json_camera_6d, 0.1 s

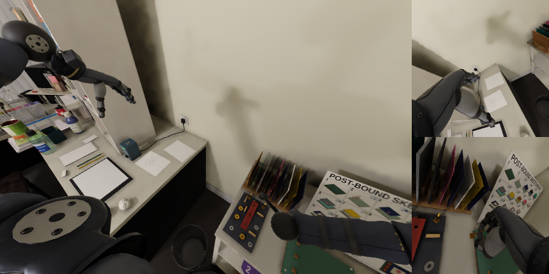R 335 362 572, 8 74 67, 90 -34 26, 0, tips 18 36 106, 19 53 108, 7 45 65, -10 42 58, -22 41 53. L -308 -106 482, 0 77 64, -48 56 -67, 96, tips 15 12 123, 21 -106 124, 4 -106 125, -13 -107 122, -28 -104 102. Base. Camera 739, 0 -77 -64
{"right": {"position": [0.335, 0.362, 0.572], "rotation": [-0.419, -0.581, 0.697, 0.904, -0.336, 0.264], "gripper": 0.000, "thumb": [0.018, 0.036, 0.106], "index": [0.019, 0.053, 0.108], "middle": [0.007, 0.045, 0.065], "ring": [-0.010, 0.042, 0.058], "little": [-0.022, 0.041, 0.053]}, "left": {"position": [-0.308, -0.106, 0.482], "rotation": [0.876, 0.308, -0.372, -0.483, 0.559, -0.674], "gripper": 0.096, "thumb": [0.015, 0.012, 0.123], "index": [0.021, -0.106, 0.124], "middle": [0.004, -0.106, 0.125], "ring": [-0.013, -0.107, 0.122], "little": [-0.028, -0.104, 0.102]}, "base": [0.000, 0.000, 0.000]}

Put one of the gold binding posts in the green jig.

{"right": {"position": [0.383, 0.387, 0.546], "rotation": [-0.419, -0.580, 0.699, 0.904, -0.336, 0.264], "gripper": 0.000, "thumb": [0.018, 0.040, 0.105], "index": [0.020, 0.050, 0.107], "middle": [0.007, 0.045, 0.065], "ring": [-0.010, 0.041, 0.059], "little": [-0.021, 0.041, 0.053]}, "left": {"position": [-0.308, -0.106, 0.481], "rotation": [0.876, 0.309, -0.371, -0.483, 0.560, -0.673], "gripper": 0.096, "thumb": [0.015, 0.012, 0.123], "index": [0.021, -0.106, 0.124], "middle": [0.004, -0.106, 0.125], "ring": [-0.013, -0.107, 0.122], "little": [-0.028, -0.104, 0.102]}, "base": [0.000, 0.000, 0.000]}
